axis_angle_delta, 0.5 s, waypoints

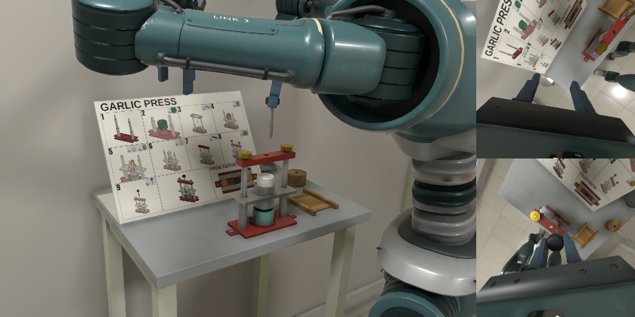R 365 -35 298, 12 8 -99, 53 -85 -1, 29. L 477 153 345, 25 -24 -94, -97 -2 -25, 60. Base. Camera -137 752 473, 57 -76 -32, -79 -61 3

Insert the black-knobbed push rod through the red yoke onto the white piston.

right position: -0.4 1.8 -2.0; rotation: -0.03 0.01 1.00 3.5; gripper: 0.1
left position: 1.0 1.1 -0.2; rotation: -0.36 0.11 0.92 12.6
